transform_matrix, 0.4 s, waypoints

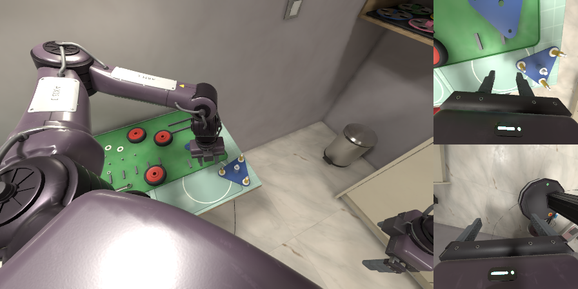R 365 -291 971, 0 1 -100, -97 25 1, 110. L 387 228 904, 0 -1 -100, 61 -79 1, 47. Base. Head 30 54. Camera 119 35 1472, 51 30 -81, 50 -87 0
right matrix: -0.248 -0.969 -0.003 0.365 -0.969 0.248 0.007 -0.291 -0.006 0.005 -1.000 0.971; gripper: 0.110
left matrix: 0.791 0.612 0.005 0.387 0.612 -0.791 -0.006 0.228 0.000 0.007 -1.000 0.904; gripper: 0.047
base: 0.000 0.000 0.000
head: 0.525 0.943

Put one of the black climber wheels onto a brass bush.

right matrix: -0.248 -0.969 -0.003 0.365 -0.969 0.248 0.004 -0.290 -0.003 0.004 -1.000 0.972
left matrix: 0.856 0.517 0.004 0.306 0.517 -0.856 -0.004 0.350 0.001 0.005 -1.000 0.897; gripper: 0.108
head: 0.523 0.942
